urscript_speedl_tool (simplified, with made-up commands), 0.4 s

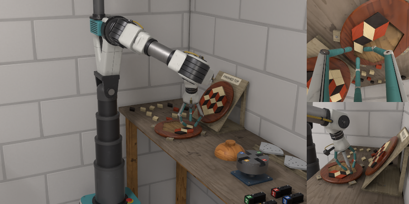R 191 753 2014, 3 94 33, -81 -17 56, 40, tips 0 -29 199, 24 15 200, -19 11 198. Base. Camera 1596, 0 30 95, 100 0 0

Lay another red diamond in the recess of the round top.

speedl(in_tool([-0.001, 0.000, -0.001, 0.00, 0.00, 0.00]), a=5)
rq_move(192)
set_thumb([0.000, 0.000, 0.000])
set_index([0.003, -0.002, 0.000])
set_middle([-0.005, 0.004, 0.002])
set_base([0.000, 0.000, 0.000])
